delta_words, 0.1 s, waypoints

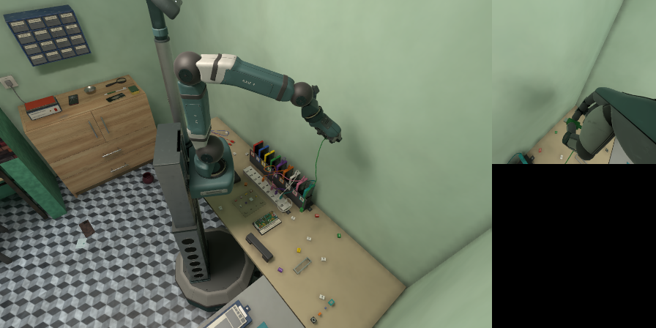R 312 635 736, 16 92 35, 79 9 -60, 1, tips 19 36 107, 18 59 108, 6 45 63. Base. Camera 1249, 1 73 69, 100 -1 0

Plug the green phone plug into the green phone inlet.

R right 0 tipaway 0 close 1t501523484i506477481m500500500 B500500500
